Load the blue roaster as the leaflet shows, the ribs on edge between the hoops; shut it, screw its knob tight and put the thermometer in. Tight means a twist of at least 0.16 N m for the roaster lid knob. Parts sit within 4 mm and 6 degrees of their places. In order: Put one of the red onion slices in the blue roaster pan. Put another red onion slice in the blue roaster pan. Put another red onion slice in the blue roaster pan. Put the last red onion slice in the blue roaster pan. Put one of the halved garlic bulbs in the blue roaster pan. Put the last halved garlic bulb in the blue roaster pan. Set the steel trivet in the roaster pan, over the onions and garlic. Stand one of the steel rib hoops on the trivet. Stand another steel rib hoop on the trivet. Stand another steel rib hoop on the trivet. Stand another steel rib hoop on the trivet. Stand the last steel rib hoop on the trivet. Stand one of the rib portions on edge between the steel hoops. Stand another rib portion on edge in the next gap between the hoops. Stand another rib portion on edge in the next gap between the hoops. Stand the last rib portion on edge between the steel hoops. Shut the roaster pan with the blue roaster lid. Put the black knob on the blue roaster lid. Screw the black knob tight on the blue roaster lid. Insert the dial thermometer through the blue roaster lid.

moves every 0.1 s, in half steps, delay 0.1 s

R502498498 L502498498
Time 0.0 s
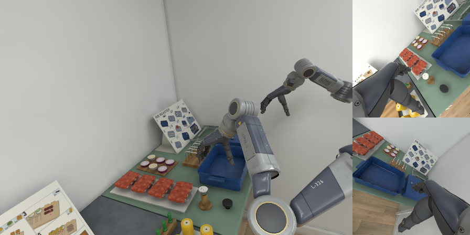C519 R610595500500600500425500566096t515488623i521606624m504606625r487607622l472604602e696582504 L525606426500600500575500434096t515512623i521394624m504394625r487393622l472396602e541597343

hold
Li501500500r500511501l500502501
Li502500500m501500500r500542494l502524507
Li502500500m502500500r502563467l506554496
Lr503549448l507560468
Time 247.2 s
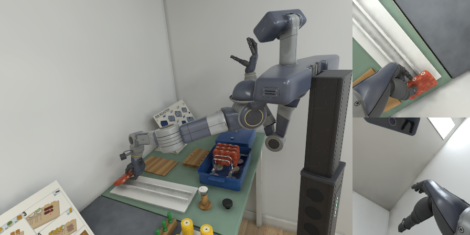C519 R584517546446426540566433466096t515488623i521606624m504606625r487607622l472604602e618641510 L415655493428558538449419528007t516463625i515426626m506457574r490460566l479461560e485580428

Lt501487494i502519495m500500497r500500497l500500497
Lt502480491i503526493l501500497
Li503524493m500500497r500500497
L506496499m500500497r500500497l501499498
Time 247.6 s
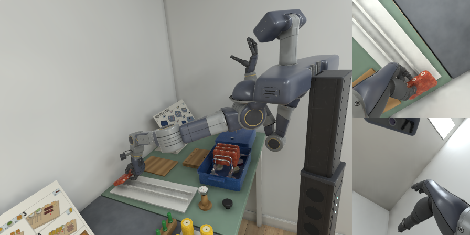C519 R584517546446426540566433466096t515488623i521606624m504606625r487607622l472604602e618641510 L415655493428558538449419528005t515463624i515429625m506457571r490460563l479461557e485580428

Li503522494m500500497l501500498
Lm500500497r500500497l500500498
Lm500500497l500500498
Lm500500497r500499497l500500498
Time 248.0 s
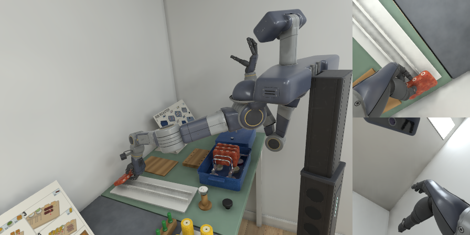C519 R584517546446426540566433466096t515488623i521606624m504606625r487607622l472604602e618641510 L416655493428558538449419528005t516463624i515429625m506456567r490460559l479460554e485580428

L504494500
L504480500m500500497l500499498e498484502
L504462500500498500500
L510450499500496498500m500499498r500499499
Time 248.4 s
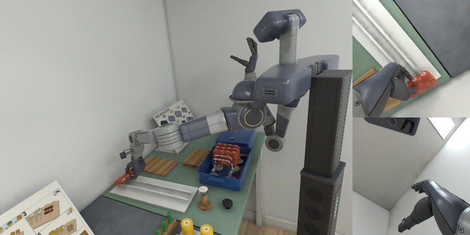C519 R583517546446426540566433466096t515488623i521606624m504606625r487607622l472604602e618641510 L416651493428559538448419528005t515463624i515429625m506456564r490459557l478459552e485577427

L518448500500492496500
L526458503501486492500r499499499l500499499
L534470504499482488500
L544474505498478484500
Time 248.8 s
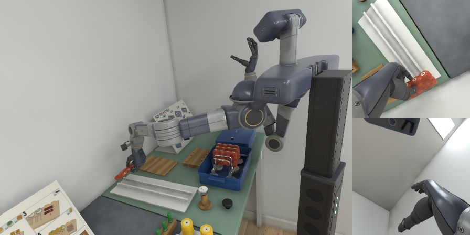C519 R584517545446426540566433466096t515488623i521606624m504606625r487607622l472604602e618641510 L421642493429563531441423522006t515463624i515429625m506455563r490458556l478458551e485572427

L550474505498472482500r500498499e497478514
L554474506498470482500e499478514
L556474506498470480500e499484514
L556472506498470480500
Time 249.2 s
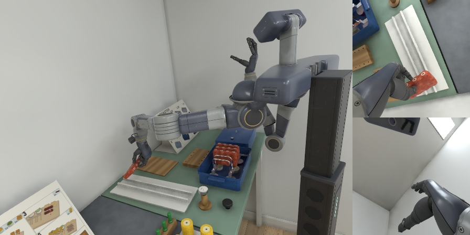C519 R584517546446426540566433466096t515488623i521606624m504606625r487607622l472604602e618641510 L432638494435574514426433509006t516463624i515429625m506455563r490457556l478458551e484567429

L556474504498470480500
L554474504498470480500
L552474503498470480500
L554474504500468480500
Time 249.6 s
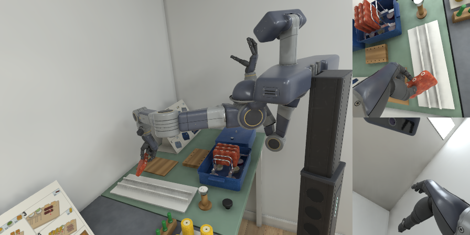C519 R584517546446426540566433466096t515488623i521606624m504606625r487607622l472604602e618641510 L444633494446584499416446491006t515463624i515429625m506455563r490457556l478458551e484566430

L556474504502468480500e500490498
L554474502502470480500
L554472502504470480500
L554472504508470481500
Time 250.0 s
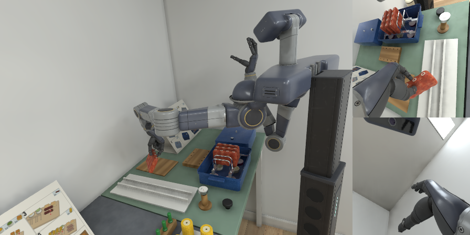C519 R584517546446426540566433466096t515488623i521606624m504606625r487607622l472604602e618641510 L456628494461592489414460469006t515463624i515429625m506455563r490457556l478458551e485564427

L554474502510470481500
L554476500512468483500
L554474502514468485500e511500455
L554474500514470483500e510504459
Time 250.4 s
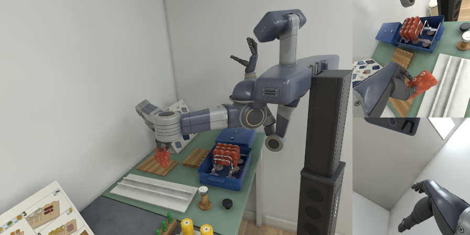C519 R584517546446426540566433466096t515488623i521606624m504606625r487607622l472604602e618641510 L468623495477597490420475446006t515463624i515429625m506455563r490457556l478458551e486565418

L554474500514470483500e512506459
L554476500514470483500
L554476500514470483500
L554476500514470483500
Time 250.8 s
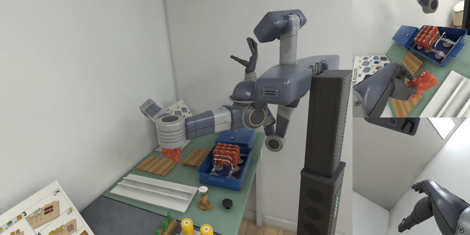C519 R584517546446426540566433467096t515488623i521606624m504606625r487607622l472604602e617641510 L480618495491600496432491427006t515463624i515429625m506455563r490457556l478458551e490567408

L552476499514470485500t503479491
L546478501511474487500e522504460
L540480500511478487500e520504466
L532486499509484491500
